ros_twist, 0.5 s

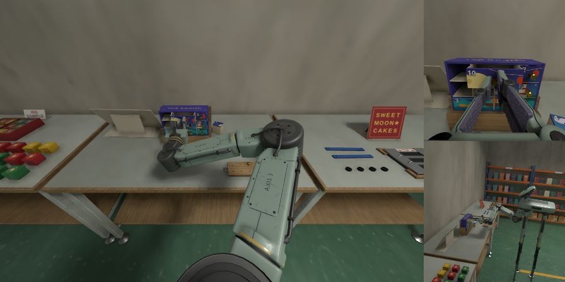R 794 277 197, 98 20 1, 20 -98 2, 11. Base. Head 11 39. Camera 240 17 559, 76 15 -63, 20 -98 0

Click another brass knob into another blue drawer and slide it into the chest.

twist: {linear: {x: 0.067, y: 0.012, z: -0.001}, angular: {x: 0.00, y: 0.00, z: 0.00}}
gripper: {position: 0.000}
cmd_vel: {linear: {x: 0.000, y: 0.000}, angular: {z: 0.000}}
head: {pan: 0.00, tilt: 0.00}
